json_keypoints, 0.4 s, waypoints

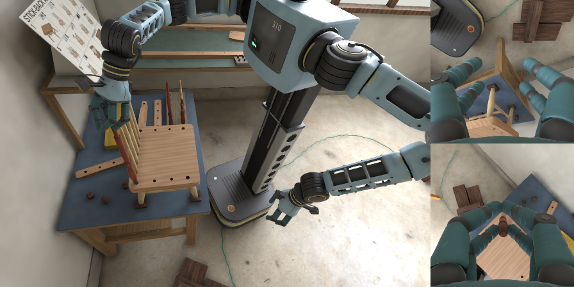R 635 60 1158, 42 24 -87, 50 -87 0, 0, tips 19 -7 130, 19 6 131, -19 13 132, -19 -11 132. L 198 381 864, 15 -15 -98, 71 71 0, 50, tips 19 33 131, 19 -33 131, -19 -33 131, -19 33 131. Base. Camera 580 531 1595, -33 -54 -77, -90 43 9
{"right": {"points": [584.2, 30.8, 1262.7, 629.8, 68.7, 1157.8, 639.7, 51.3, 1157.8], "thumb": [18.6, -7.4, 130.3], "index": [18.6, 5.9, 130.6], "middle": [-18.6, 13.3, 131.6], "ring": [-18.6, -10.6, 131.5]}, "left": {"points": [180.2, 399.0, 981.2, 222.3, 405.7, 863.7, 173.1, 356.5, 863.9], "thumb": [18.6, 33.1, 131.3], "index": [18.6, -32.7, 131.3], "middle": [-18.6, -32.7, 131.3], "ring": [-18.6, 32.7, 131.3]}, "base": [0.0, 0.0, 0.000]}

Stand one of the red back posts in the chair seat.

{"right": {"points": [584.3, 30.9, 1258.8, 629.8, 68.7, 1153.9, 639.6, 51.3, 1153.8], "thumb": [18.6, -5.0, 129.3], "index": [18.6, 3.1, 129.2], "middle": [-18.6, 6.5, 129.2], "ring": [-18.6, -3.4, 129.3]}, "left": {"points": [179.8, 397.9, 981.7, 221.8, 404.6, 864.3, 172.7, 355.5, 864.4], "thumb": [18.6, 33.3, 131.4], "index": [18.6, -32.9, 131.3], "middle": [-18.6, -32.9, 131.3], "ring": [-18.6, 32.9, 131.3]}, "base": [-0.1, -0.1, 0.000]}
